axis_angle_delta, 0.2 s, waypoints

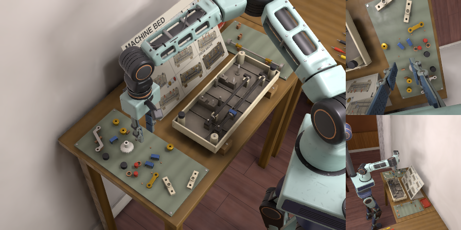R 516 68 117, 0 0 -100, 28 96 -1, 35. Base. Camera 160 663 1093, 25 -56 -79, -92 -40 -1

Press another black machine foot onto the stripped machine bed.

position: 2.4 4.1 -2.2; rotation: 0.05 -0.11 0.99 4.6
base: 0.0 0.0 0.0
